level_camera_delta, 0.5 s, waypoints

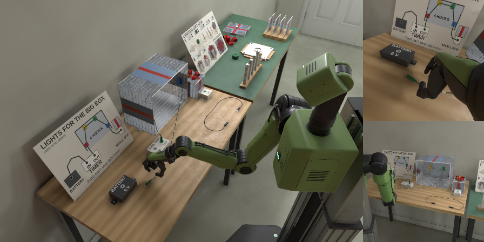R -137 1105 826, -21 94 -28, -86 -4 50, 14, tips 17 26 106, 17 68 107, 7 43 74, -10 41 66. Base. Camera 1133, 0 68 73, 100 1 0

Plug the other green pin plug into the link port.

R480533470497495499499t500500500i500500500m500501499r500500499 B500500500
